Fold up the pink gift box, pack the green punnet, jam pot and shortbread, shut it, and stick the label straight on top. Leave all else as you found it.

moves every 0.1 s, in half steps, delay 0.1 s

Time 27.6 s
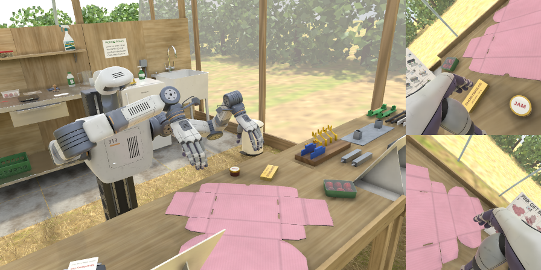C522 R487611468500600500560500420096t515488623i521606624m504606625r487607622l472604602e401578445 L543637551500600500440500580096t515512623i521394624m504394625r487393622l472396602e506644626

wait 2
Li501500500r500511501l500502501
Li502500500m501500500r500542494l502524507
Li502500500m502500500r502563467l506554496
Lr503550448l507560468
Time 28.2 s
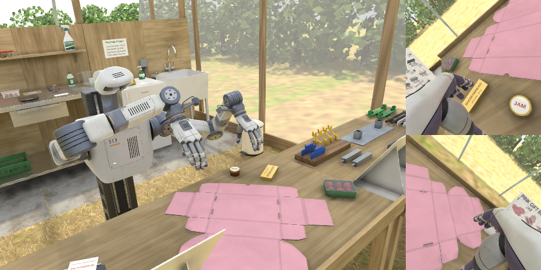C522 R487611468500600500560500420096t515488623i521606624m504606625r487607622l472604602e401578445 L543637551500600500440500580096t515512623i523395624m505394625r487424620l473412608e506644626

Ll505537455
Ll501511465
Ll500500486
Lr500499495l500499494
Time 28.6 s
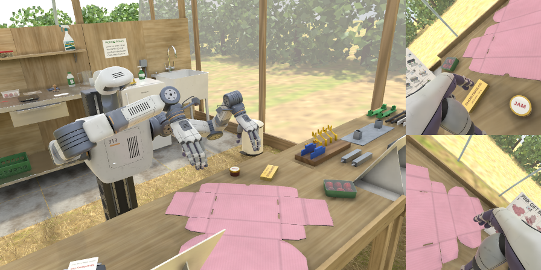C522 R487611468500600500560500420096t515488623i521606624m504606625r487607622l472604602e401578445 L543637551500600500440500580096t515512623i523394624m506394625r490461571l478462564e506644626

Rm500498500
Ri498500500m500481499r500489501l500498501 Lr500500498
Ri496500500m500456485r500458494l502476507 Lr500500499
Ri495500500m502445462r502437467l506446496
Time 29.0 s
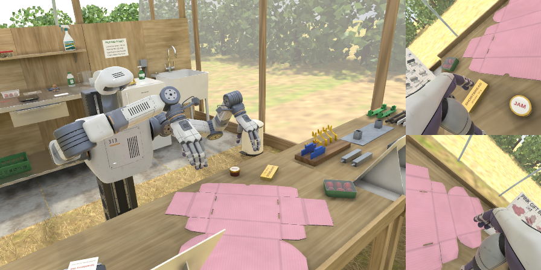C522 R487611468500600500560500420096t515488623i520606624m504593625r487599622l472602603e401578445 L543637551500600500440500580096t515512623i523394624m506394625r490460567l479461560e506644626

Rm502460457r503450448l507440468
Ri498500500m502483470l505463455
Rl501489465
Rm500499494l500500486
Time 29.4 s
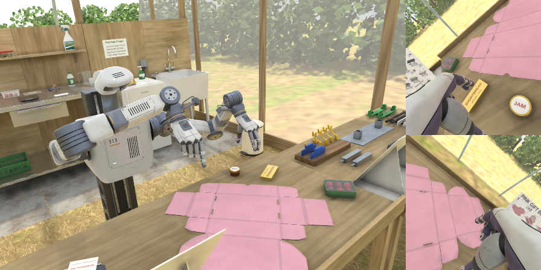C522 R487611468500600500560500420071t515488623i516605624m506544580r490539572l479538570e401578445 L543637551500600500440500580096t515512623i523394624m506394625r490460566l479461560e506644626

Rt500501500i500499500m500500495r500501495l500501494
Rt500512501i500489501
Rt500515501i500487501
Rt500513499i500485495
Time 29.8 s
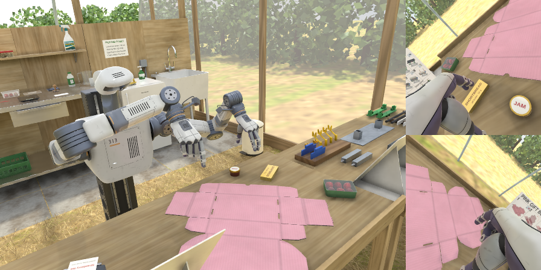C522 R487611468500600500560500420060t515495624i515598625m506543574r490540567l479539560e401578445 L543637551500600500440500580096t515512623i523394624m506394625r490460566l479461560e506644626

Rt500511493i500486487
Rt500513484i500487483
Rt501510485i501490489
Rt501509489i501497495
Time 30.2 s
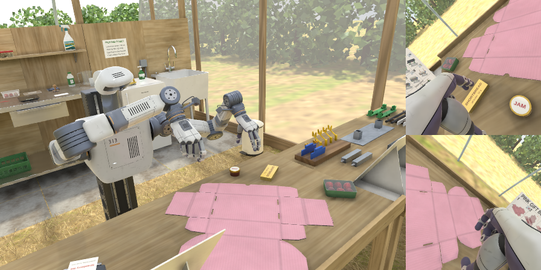C522 R487611468500600500560500420032t516513613i516578610m506543574r490540566l479539560e401578445 L543637551500600500440500580096t515512623i523394624m506394625r490460566l479461560e506644626

Rt500504496i500497499
Rt500503499
Rt500502499i500497499r500500499l500500499
Rt500505499i500496499m500500497r500500497l501500497
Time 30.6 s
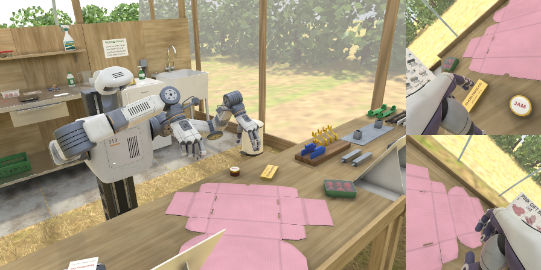C522 R487611468500600500560500420025t516519607i516574608m506543574r490540566l479539560e401578445 L543637551500600500440500580096t515512623i523394624m506394625r490460566l479461560e506644626

Rt500501500i500501500m501500500r499500500l501500500
Rt500499500m500500501r500500501l500500501
hold
hold
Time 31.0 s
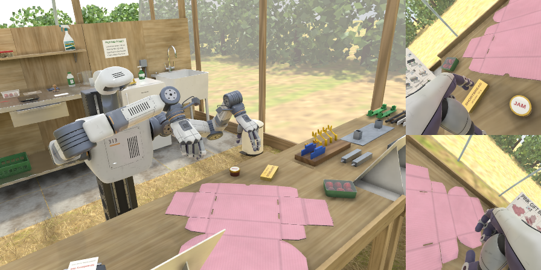C522 R487611468500600500560500420024t516520606i516574607m506543574r490540566l479539559e401578445 L543637551500600500440500580096t515512623i523394624m506394625r490460566l479461560e506644626

hold
R500496500 L500496500
R500488500e500488500 L500488500e500488500
R500480500e500478500 L500480500e500478500
R500472500e500470500 L500472500e498472500
R500466500e500466500 L500466500e498466500
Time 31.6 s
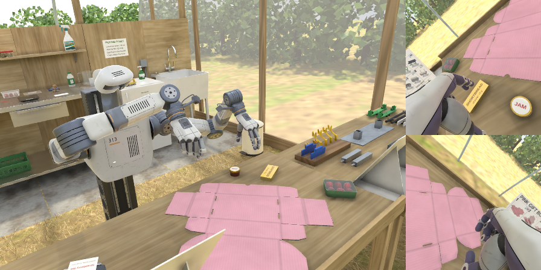C522 R487608468500600500560500420024t516520606i516575607m506543574r490540566l478539560e401576445 L543635551500600500440500580096t515512623i523394624m506394625r490460566l479461560e506642626

R500456500e500458500 L500458500e500458500
R500450500e500454502 L500450500e502452500
R500446500e500452502 L500446500e504450500
R500450500e500452502 L500448500e504450500
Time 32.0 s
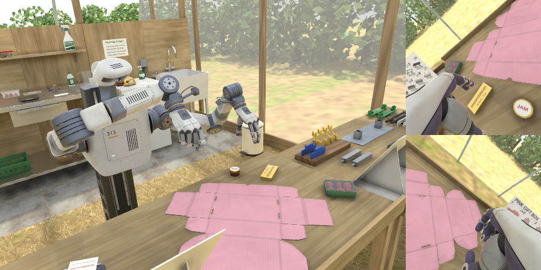C522 R487600468500600500560500420024t516520606i516575607m506543574r490540566l478539560e401568445 L543626551500600500440500580096t515512623i523394624m506394625r490460566l479461560e506634626

R500456500e500456500 L500454500e500456500
R500456500e500456500 L500456500e500456500
R500454500e500456500 L500454500e500456500
R500458500e500456500 L500458500e500458500
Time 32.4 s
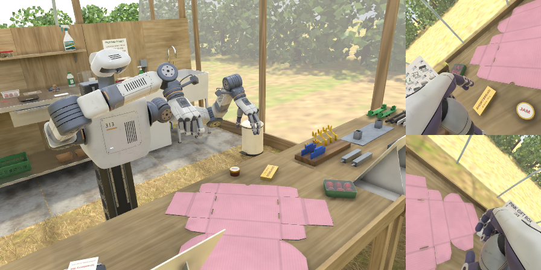C522 R487590468500600500560500420024t516520606i516575607m506543574r490540566l478539560e401558445 L543616551500600500440500580096t515512623i523394624m506394625r490460566l479461560e506624626

R500458500e500458500 L500458500e500458500
R500458500e500458500 L500458500e500458500
R500458500e500458500 L500458500e500458500
R500460500e500458500 L500460500e498460500
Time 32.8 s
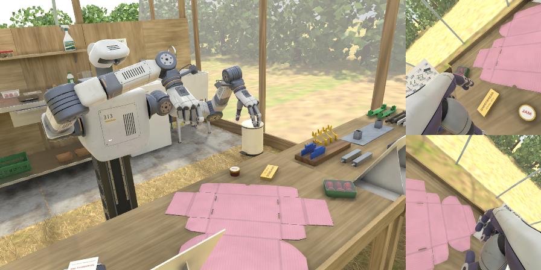C522 R487581468500600500560500420024t516520606i516575607m506543574r490540566l478539560e401549445 L543607551500600500440500580096t515512623i523394624m506394625r490460566l479461560e506615626

R500456500e500456500 L500456500e500456500
R500456500e500456500 L500456500e500456500
R500458500e500458500 L500456500e500456500
R500458500e500458500 L500458500e500458500
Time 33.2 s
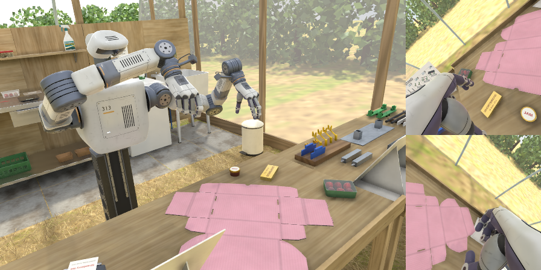C522 R487572468500600500560500420024t516520606i516575607m506543574r490540566l478539560e401541445 L543599551500600500440500580096t515512623i523394624m506394625r490460566l479461560e506607626

R500458500e500458500 L500458500e500458500
R500458500e500458500 L500458500e500458500
R500458500e500458500 L500458500e500458500
R500460500e500458500 L500460500e500458500
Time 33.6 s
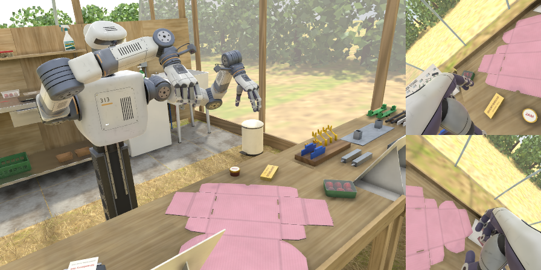C522 R487564468500600500560500420024t516520606i516575607m506543574r490540566l478539560e401532445 L543590551500600500440500580096t515512623i523394624m506394625r490460566l479461560e506598626

R500460500e500460500 L500460500e498460500
R500458500e500458500 L500458500e500458500
R500458500e500458500 L500458500e500458500
R500460500e500458500 L500460500e500460500
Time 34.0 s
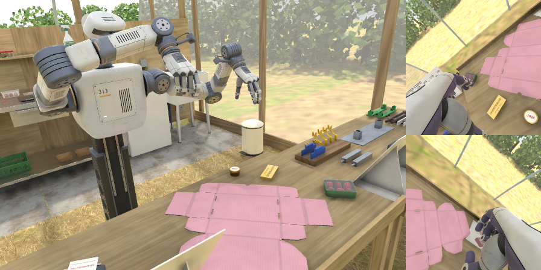C522 R487555468500600500560500420024t516520606i516575607m506543574r490540566l478539560e401524445 L543582551500600500440500580096t515512623i523394624m506394625r490460566l479461560e506590626

R500458500e500458500 L500458500e500458500
R500458500e500458500 L500458500e500458500
R500458500e500458500 L500458500e500458500
R500460500e500458500 L500460500e500460500
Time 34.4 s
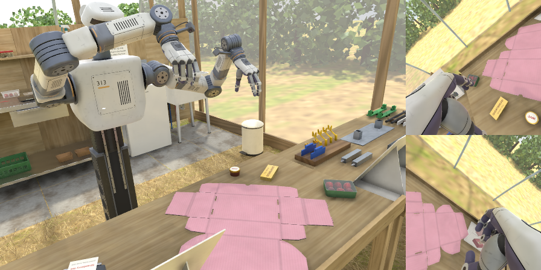C522 R487547468500600500560500420024t516520606i516575607m506543574r490540566l478539560e401515445 L543573551500600500440500580096t515512623i523394624m506394625r490460566l479461560e506581626

R500458500e500460500 L500460500e500460500
R500460500e500460500 L500460500e500460500
R500460500e500460500 L500460500e500460500
R500462500e500460500 L500460500e500460500
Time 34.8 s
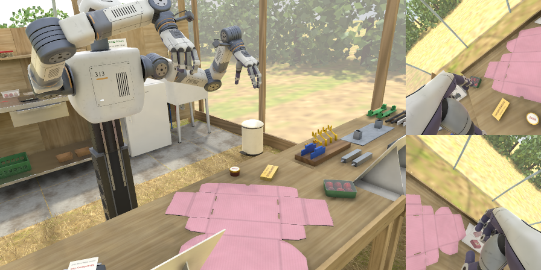C522 R487539468500600500560500420024t516520606i516575607m506543574r490540566l478539560e401507446 L543565551500600500440500580096t515512623i523394624m506394625r490460566l479461560e506573626

R500460500e500460500 L500460500e500460500
R500462500e500462498 L500462500e498462500
R500468500e500464496 L500468500e496466500
R500476500e500468496 L500476500e494472500
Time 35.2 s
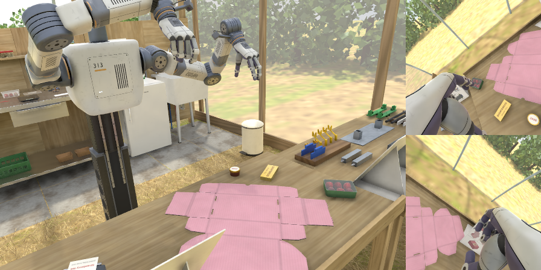C522 R487531468500600500560500420024t516520606i516575607m506543574r490540566l478539560e401499445 L543557551500600500440500580096t515512623i523394624m506394625r490460566l479461560e506565626

R500486500 L500486500e496484500
R500492500
hold
hold
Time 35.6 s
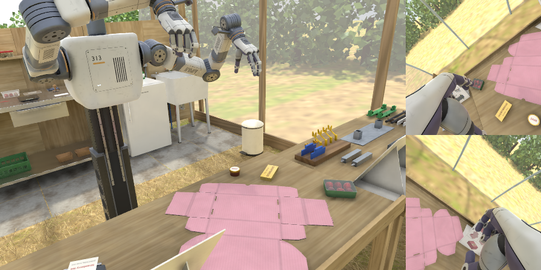C522 R487527468500600500560500420024t516520606i516575607m506543574r490540566l478539560e401494445 L543554551500600500440500580096t515512623i523394624m506394625r490460566l479461560e505561626

hold
hold
B500502500
B500510500
B500521499
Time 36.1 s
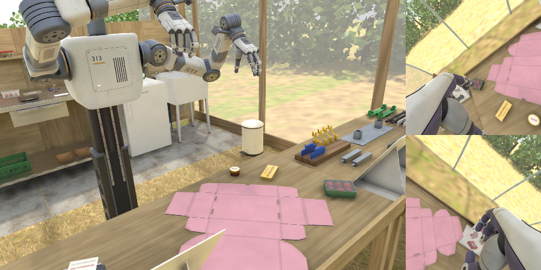C522 R487527468500600500560500420024t516520606i516575607m506543574r490540566l478539560e401494445 L543553552500600500440500580096t515512623i523394624m506394625r490460566l479461560e506561626

B500533499
B500544499
B501553499
B501560499
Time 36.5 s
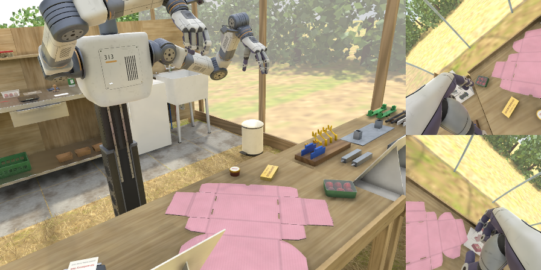C522 R498527477500600500560500420024t516520606i516575607m506543574r490540566l478539560e411494453 L555553560500600500440500580096t515512623i523394624m506394625r490460566l479461560e516561634

B500564499
B500567499
B500566498
B500564498
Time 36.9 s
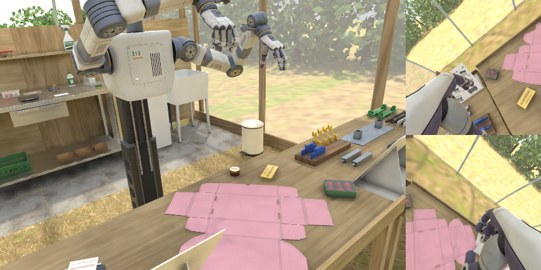C522 R521527493500600500560500420024t516520606i516575607m506543574r490540566l478539560e433494469 L578554576500600500440500580096t515512623i523394624m506394625r490460566l479461560e538561649

B500560499
B500554499
R496500496 B500546499
B500535499
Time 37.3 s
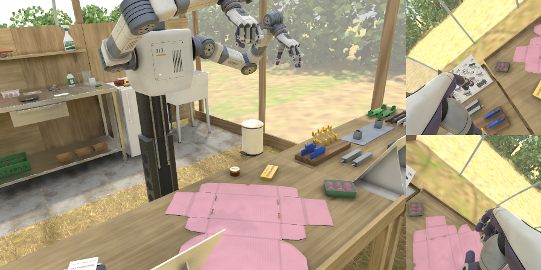C522 R541527508500600500559500420024t516520606i516575607m506543574r490540566l478539560e453494484 L598554591500600500440500580096t515512623i523394624m506394625r490460566l479461560e559561664

L494496496 B500524500
B500512500
hold
hold
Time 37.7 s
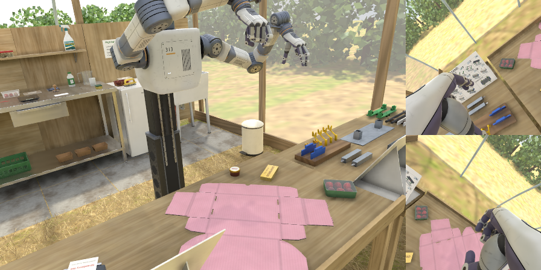C522 R548527514500600500559500419024t516520606i516575607m506543574r490540566l478539560e462494491 L605554596500600500441500580096t515512623i523394624m506394625r490460566l479461560e568561671

hold
hold
hold
hold
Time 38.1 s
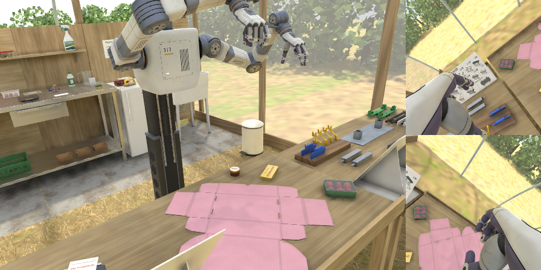C522 R547527512500600500559500419024t516520606i516575607m506543574r490540566l478539560e461494491 L604553595500600500441500580096t515512623i523394624m506394625r490460566l479461560e568561671

hold
hold
hold
L500502500
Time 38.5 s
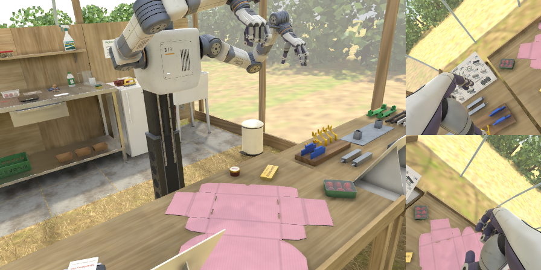C522 R547527513500600500559500419024t516520606i516575607m506543574r490540566l478539560e462494491 L604553595500600500441500580096t515512623i523394624m506394625r490460566l479461560e568561671

L508514500500496502500
L516534500500490504500e492520496
L524558497500482506500e486536492
L530580495500476508500e480550489
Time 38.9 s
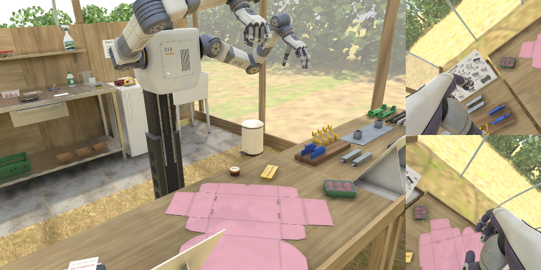C522 R547527513500600500559500419024t516520606i516575607m506543574r490540566l478539560e462494491 L606558595498600500437499578096t515512623i523394624m506394625r490460566l479461560e567562670

L532604491500472510500e474560485
L528628485502468510500e465570481
L519648479504466510500e459578473
L505662472506466510500e451584465
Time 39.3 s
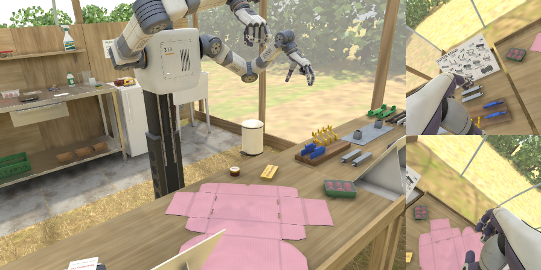C522 R547527513500600500559500419024t516520606i516575607m506543574r490540566l478539560e462494491 L612580593491600500423493563096t515512623i523394624m506394625r490460566l479461560e562574668

L489670460508470508500e445588457
L469672447508474504500e437586452
L448666433508480500500e430584446
L430652420508486498500e428576440
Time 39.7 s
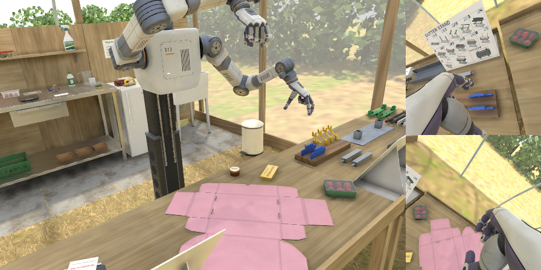C522 R547527513500600500559500419024t516520606i516575607m506543574r490540566l478539560e462494491 L609614585485599503412486546096t515512623i523394624m506394625r490460566l479461560e552591659

L415634408506492496500e428568436
L405612399504496492500e428560434
L401586397500502488500e430550436
L399564395498506488500
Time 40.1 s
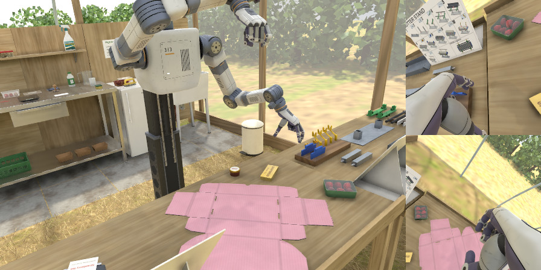C522 R547527513500600500559500419024t516520606i516575607m506543574r490540566l478539560e462494491 L592640566488599506410487541096t515512623i523394624m506394625r490460566l479461560e538605646

L403544401494506488500
L416526412494506488500
L428512426492506490500
L446504445494506492500
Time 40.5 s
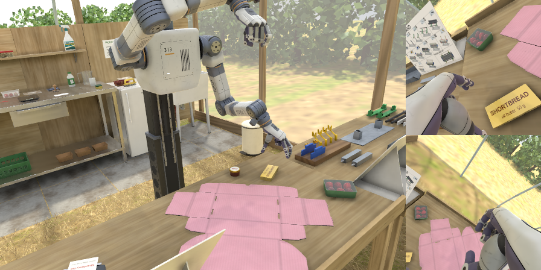C522 R547527513500600500559500419024t516520606i516575607m506543574r490540566l478539560e462494491 L573648546497600503411496545096t515512623i523394624m506394625r490460566l479461560e525612634

L463502465496504496500
L484500484498502498500
L496500496
L500500500
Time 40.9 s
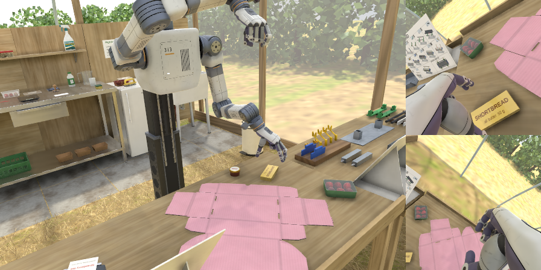C522 R547527513500600500559500419024t516520606i516575607m506543574r490540566l478539560e462494491 L567648540500600500412500547096t515512623i523394624m506394625r490460566l479461560e521614630

hold
hold
L500530498t500494501i500510501m500507500
L498558498t500488501i500514501m500512500
L498572498t500492501i501506500m500512500
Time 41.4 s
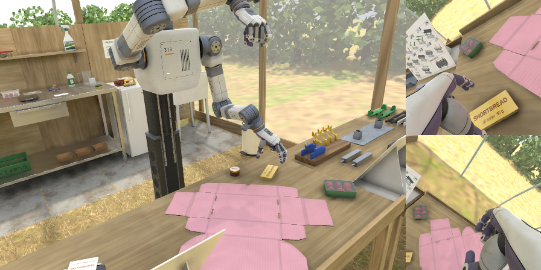C522 R547527513500600500559500419024t516520606i516575607m506543574r490540566l478539560e462494491 L567652539500600500412500547094t515508624i523401625m506398625r490460566l479461560e520614630

L500564498t500494500i501504500m500505500e506498506
L500552498t500498500i500501500e512496506
L500538500t500492501i500505501m500502500r500500499l500500499
L500522500t500499500i500501500m501500500r499500500l501500500
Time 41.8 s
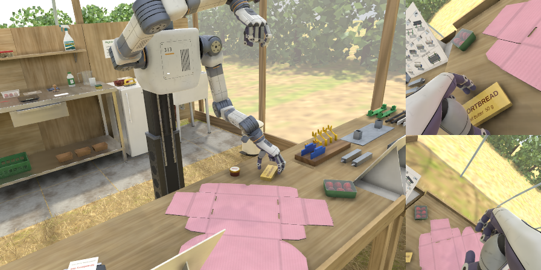C522 R547527513500600500559500419024t516520606i516575607m506543574r490540566l478539560e462494491 L567664539500600500412500547079t515500624i524407625m506406625r490460566l479461560e521614631

Lt500493500i500503500m500504500r500500499l500500499
L500500500t500502500i500498500m500501500r500500501l500500501
Lt500501500i500499500
hold
Lt500497500i500503500m500505500
Li500504500r500500499l500500499
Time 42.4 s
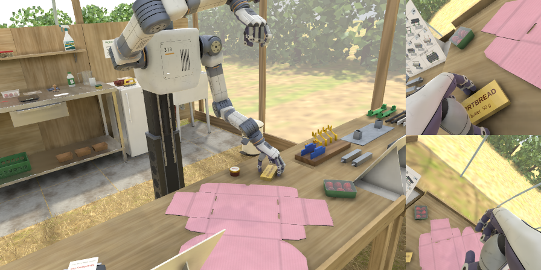C522 R547527513500600500559500419024t516520606i516575607m506543574r490540566l478539560e462494491 L567666539500600500412500547074t515498625i524408626m506408625r490460567l478461560e520614631

Lt500497500m500505500
Lt500497500i500504500m500505500
Lt500497500i500504500m500505500
Lt500497500i500504500m500505500l501500500
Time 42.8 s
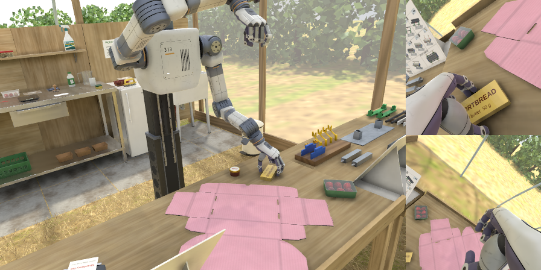C522 R547527513500600500559500419024t516520606i516575607m506543574r490540566l478539560e462494491 L567666539500600500412500547066t515494625i524413626m506414625r490460566l478461559e520614631

Lt500497500i500504500m500505500
Lt500497500i500504500m500505500
Lt500497500i500505500m500505500
Lt500496500i500505500m500505500
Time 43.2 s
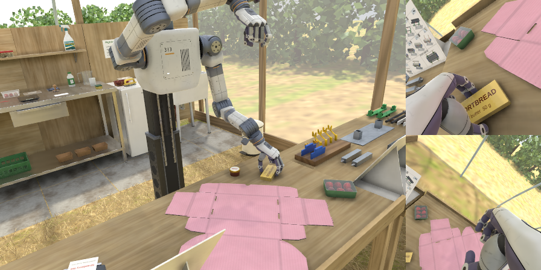C522 R547527513500600500559500419024t516520606i516575607m506543574r490540566l478539560e462494491 L567666539500600500412500547056t515491625i524418626m506421625r490460566l479461559e520614631

Li500505500m500505500
Lt500496500i500506500m500505500
Lt500501500i500506500m501500500
Li500506500m500499500
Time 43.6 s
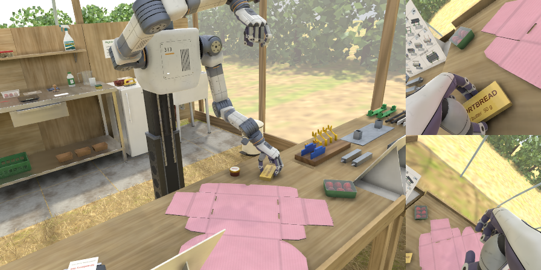C522 R547527513500600500559500419024t516520606i516575607m506543574r490540566l478539560e462494491 L567666539500600500412500547048t515488625i524424626m506426626r490460566l479461559e520614631

Lt500496499i500502499m500503499
Lt500490499i499502499m500505499r500499498l500500498
Lt501488499i499502499m500506499r500500497
Li499505499r500500497l501500497
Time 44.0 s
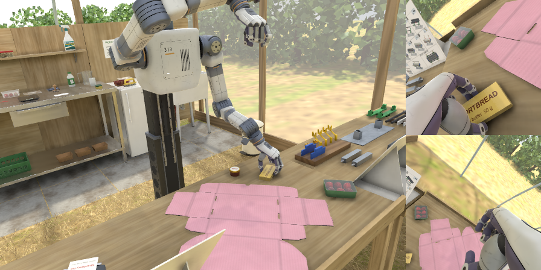C522 R547527513500600500559500419024t516520606i516575607m506543574r490540566l478539560e462494491 L567666539500600500412500547047t515488624i524426625m506427625r490460565l479461559e520614631

Lr500500497
Lr500500497l501499498
Lr500500497l500500498
hold
Lt500490499r500499497l500500498
L500496500
